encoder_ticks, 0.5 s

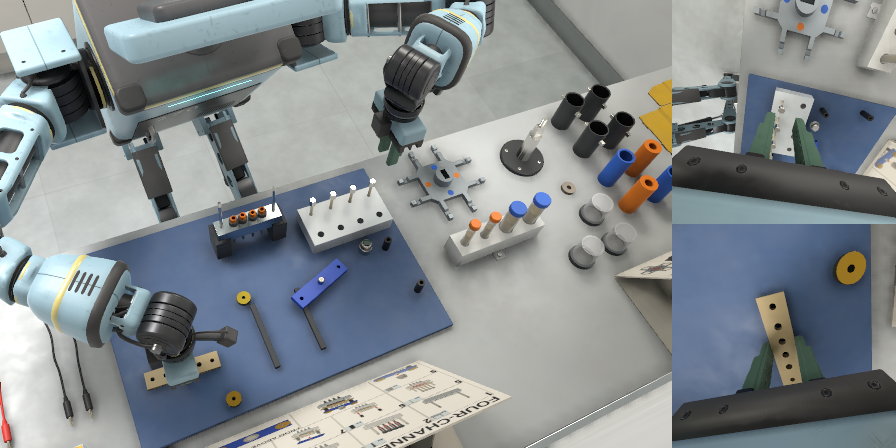R joints 133 41 -104 89 97 -82 -33, 581 -242 25, 0 0 -100, 99 -16 0, 29. L joints 148 56 -89 119 -68 102 -30, 425 253 181, 0 0 -100, 100 -9 0, 24. Torso joints 299. Base. Camera 943 -278 1066, -41 34 -85, 50 86 11
3561,2510,868,3062,3152,1113,1668,29,3726,2687,1035,3401,1272,3203,1704,24,299,0,0,2048

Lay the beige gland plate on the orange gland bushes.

3594,2508,892,3109,3173,1074,1710,19,3727,2688,1035,3402,1273,3203,1704,24,299,0,0,2048
